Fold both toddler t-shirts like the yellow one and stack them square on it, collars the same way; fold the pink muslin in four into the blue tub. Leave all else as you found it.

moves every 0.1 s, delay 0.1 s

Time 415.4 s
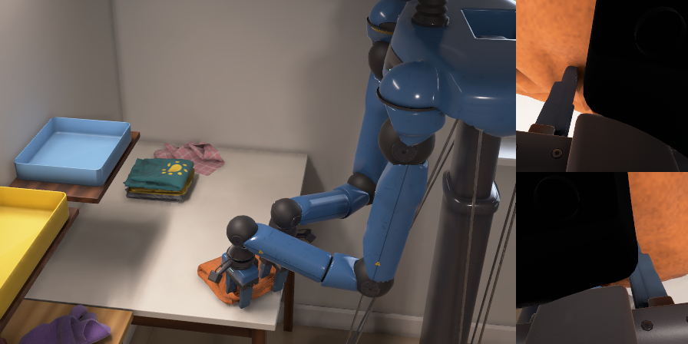C531 R515809624485599507441485580046e579766674 L493809608494599513560514421048e572767580

R500502500500500499504
L500503499500500499503
hold
hold
R500503500499500500490 L501503500499500499490
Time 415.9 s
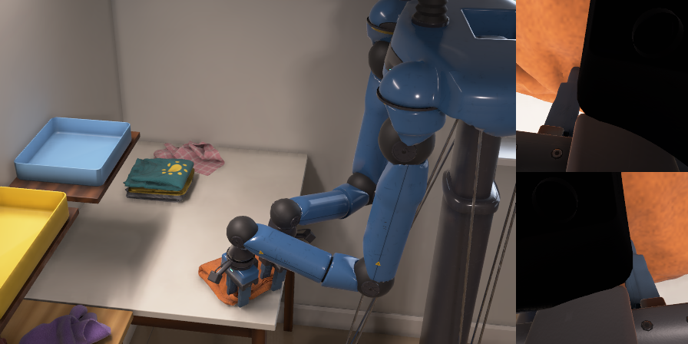C531 R514809624486599508441485580041e579766674 L493809609494599514560515421040e572767580

R500503501499500500490 L501503500499500499490
R500502501500500500490 L500503500500500499490
hold
hold
R500503499 L501504499499500499503
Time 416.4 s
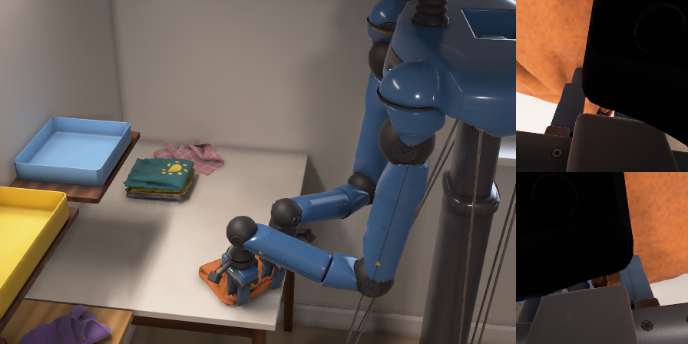C531 R514809624485599508441485580032e579766674 L493809609494599514560515421031e572767580

R500503499500500499492 L501503499499500500492
L501503500500500500490
L500503500500500499490
R501503500
R501502500499499500491 L501504499499500499490
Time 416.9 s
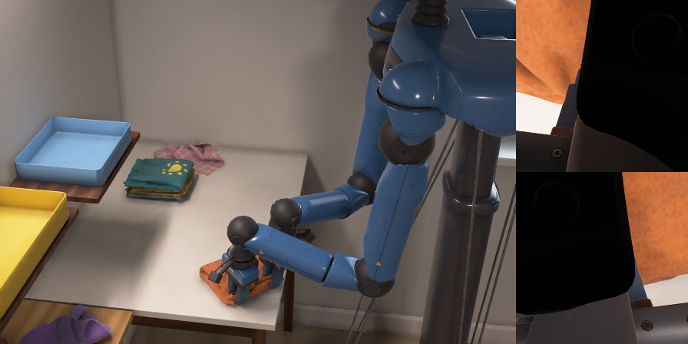C531 R514809624485599508441485580024e579766674 L493809609494599514559515421025e572767580

L501504499499500499490
L501504499499500499490
hold
hold
L501504499
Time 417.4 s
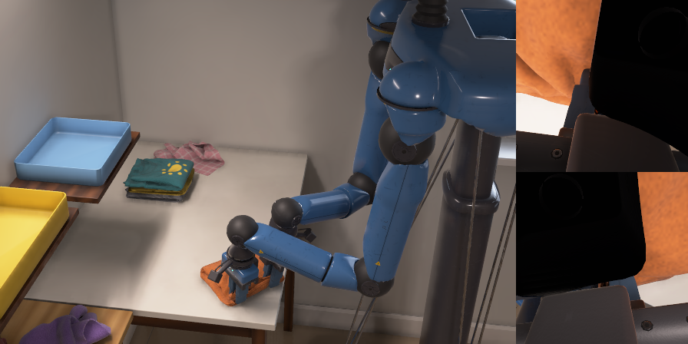C531 R514809624485599507441485579017e579766674 L493809609494599514559515421017e572767580

R500503500500500499493 L501504498500500499492
hold
R500502500500500499493 L501504499
hold
R501503499499500499494 L501504499499500499494
R501503499499500499494 L501504499499500499494
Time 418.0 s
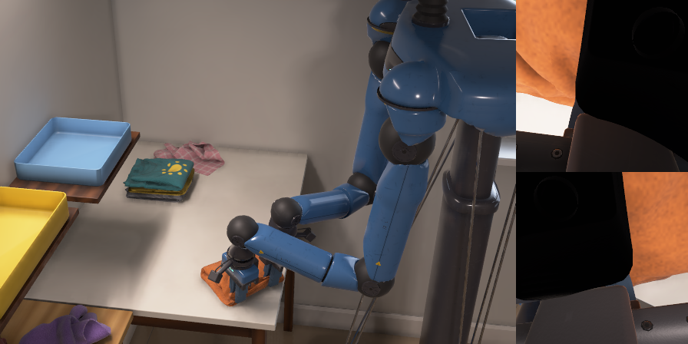C531 R514808624485599508441485579008e579766674 L493809609494599514559515421009e572767580

L501504499
R500503500
hold
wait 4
R499498501502500501500 L499498500501499500500
R498492503503499503500 L498493501503499502500
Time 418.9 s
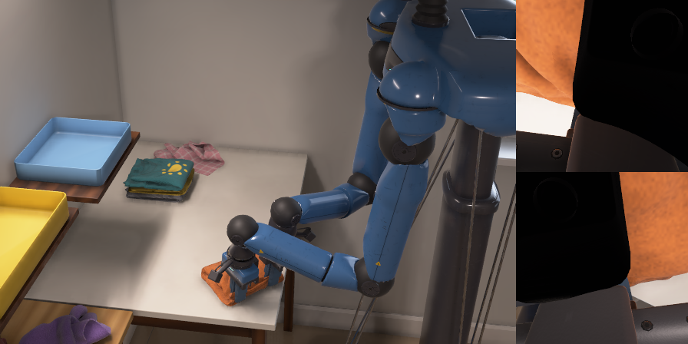C531 R514808624485599508441485579008e579766674 L493808609494599514559515421009e572767580

R496488505504498504500 L496489503504498504500
R494486507505497505500 L495485505505498506500
R493484507506497506500 L494483506505498507500
R494483508506497507500 L495483506505497506500
R493482509505496507500 L495483506505496506500
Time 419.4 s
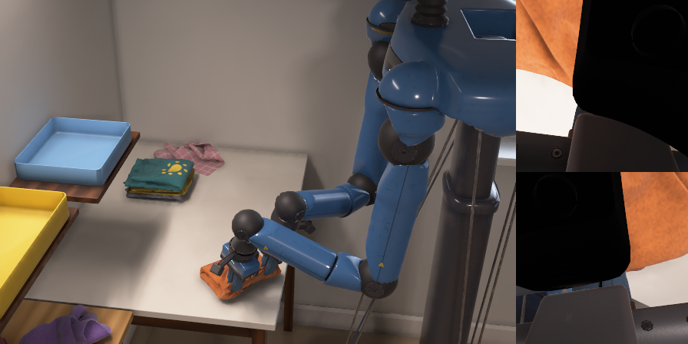C531 R511801627475596516440472575007e579766674 L491801611483596522560528425007e574768579

R492482510505495506500 L494482506505495506500
R492481511505494505500 L495480507505494505500
R492480511504493506500 L495479508505493505500
R491479512504493506500 L495479508505493505500
R491479513504493506500 L495479509504493505500
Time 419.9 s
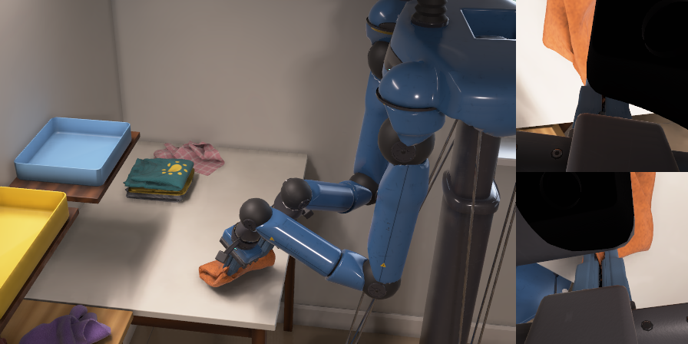C531 R506789634461590520435458564007e580767675 L488789615470591529565542437007e576768579

R491480513504493506500 L495480509504493505500
R490481514504493506500 L495481509505493506500
R490483515504493506500 L495483510505493506500
R490485515504492506500 L496485510504493505500
R490487515503491504500 L496487511503492503500
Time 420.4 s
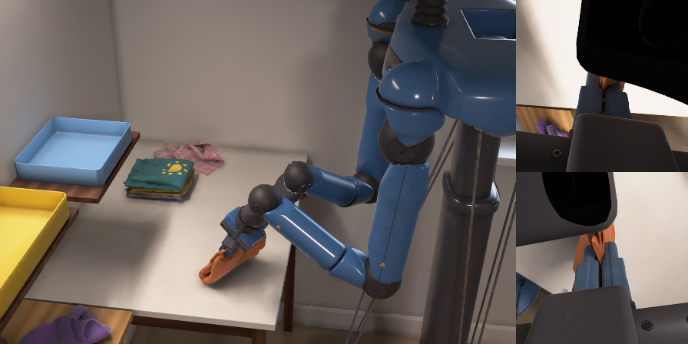C531 R501779641450584520433448552007e582767678 L485779620458585531568552448007e576768579

R490488516502491502500 L496489512502490502500
R490489517502490501500 L496490513501490501500
R489490518502490501500 L497490513501490501500
R489490518502490501500 L497490514501490501500
R489490519502490501500 L497490516502490501500
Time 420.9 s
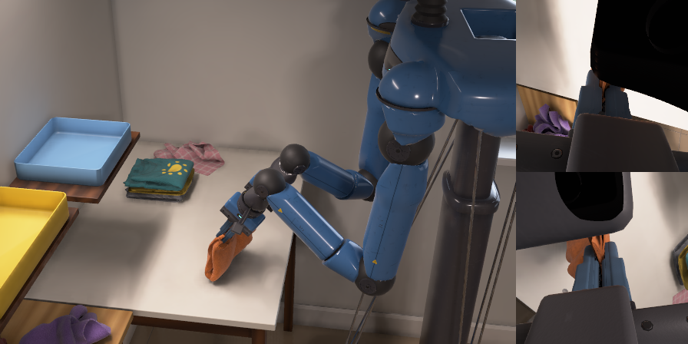C531 R495772651444582512425443535007e584767681 L483773628449583524575556465007e572767582

R489491521502491501500 L498491517502490501500
R488492521502491501500 L498492518501490501500
R488493522502490501500 L497493519501489501500
R487493523502490501500 L497493520501489501500
R487495523502490501500 L498494521502490501500
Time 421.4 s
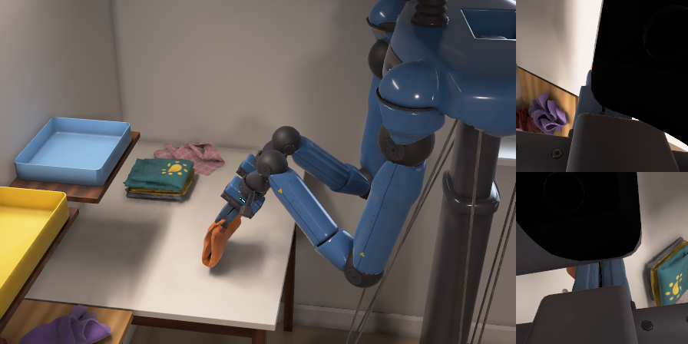C531 R489769662441581504421442520007e584768683 L482769637444581516579558481007e568766587

R488496523502490501500 L498496521502490501500
R490497520502492501500 L499497517501492501500
R492498515502495501500 L500498513501494501500
R496499508501497501500 L500499507
R499499502
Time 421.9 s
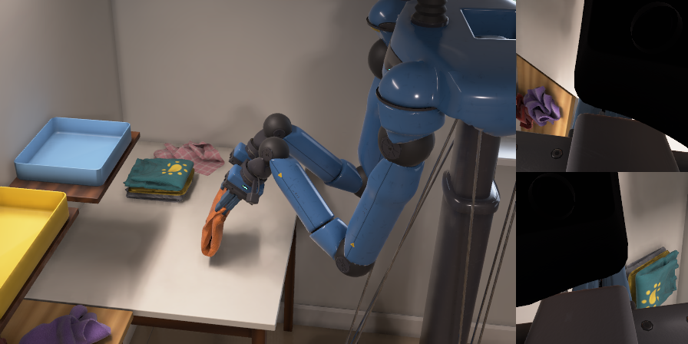C531 R483767673440580498420440506007e582767684 L481767647441580509580560494007e563764594

hold
hold
hold
hold
hold
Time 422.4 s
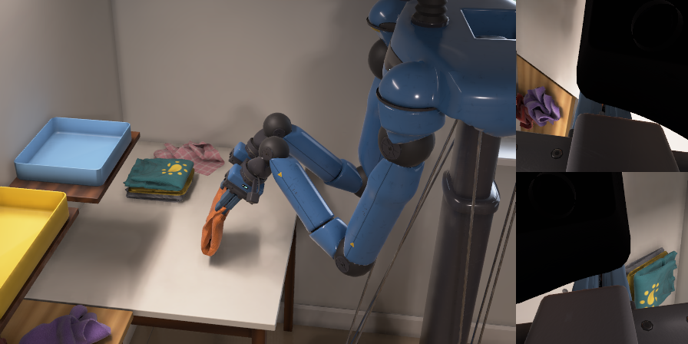C531 R483767673440580498420440506007e582767684 L481767647441580509580560494007e563764595

hold
hold
R500499500
R500496500e500496500 L500496500e500496501
R500489500e500489500 L500489500e500489501
